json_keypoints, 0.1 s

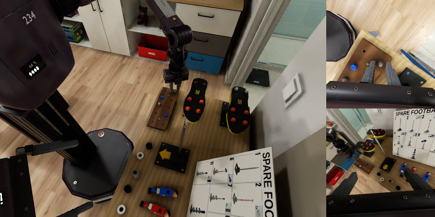R 370 -240 334, 53 64 -56, 56 -76 -32, 110. L 463 293 45, 0 0 -100, 89 45 0, 24. Base. Camera 551 -282 669, -15 57 -81, 97 25 0
{"right": {"points": [305.8, -316.5, 401.6, 333.0, -190.9, 355.6, 406.4, -289.5, 313.4]}, "left": {"points": [463.4, 292.8, 164.9, 483.2, 302.9, 44.9, 443.7, 282.8, 44.9]}, "base": [0.0, 0.0, 0.000]}

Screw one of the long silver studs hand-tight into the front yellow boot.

{"right": {"points": [305.9, -316.4, 401.6, 333.1, -190.9, 355.6, 406.4, -289.5, 313.3]}, "left": {"points": [464.5, 292.6, 153.2, 484.1, 302.9, 33.2, 444.7, 282.5, 33.2]}, "base": [0.1, -0.1, 0.000]}
